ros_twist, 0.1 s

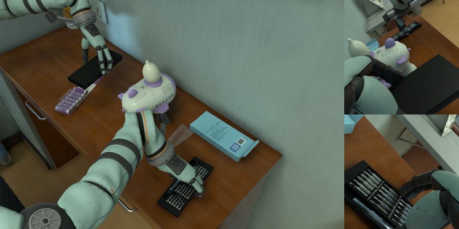R 633 -216 13, 9 5 -99, 50 -86 0, 55, tips 13 7 104, 20 75 105, 6 75 105. L 536 174 133, -23 -13 -96, -49 87 0, 61, tips 13 -4 105, 18 -80 107, 3 -77 105. Base. Camera 449 -553 678, 28 62 -73, 91 -42 -1

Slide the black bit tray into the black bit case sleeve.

right_twist: {linear: {x: 0.001, y: 0.000, z: 0.089}, angular: {x: 0.00, y: 0.01, z: 0.09}}
right_gripper: {position: 0.041}
right_thumb: {thumb_x: 0.000, thumb_y: 0.000, thumb_z: 0.000}
right_index: {index_x: 0.000, index_y: 0.000, index_z: 0.000}
right_middle: {middle_x: 0.000, middle_y: 0.000, middle_z: 0.000}
left_twist: {linear: {x: -0.020, y: -0.023, z: 0.009}, angular: {x: 0.00, y: 0.00, z: 0.26}}
left_gripper: {position: 0.046}
left_thumb: {thumb_x: 0.000, thumb_y: 0.000, thumb_z: 0.000}
left_index: {index_x: 0.000, index_y: 0.000, index_z: 0.000}
left_middle: {middle_x: 0.000, middle_y: 0.000, middle_z: 0.000}
cmd_vel: {linear: {x: 0.000, y: 0.000}, angular: {z: 0.00}}
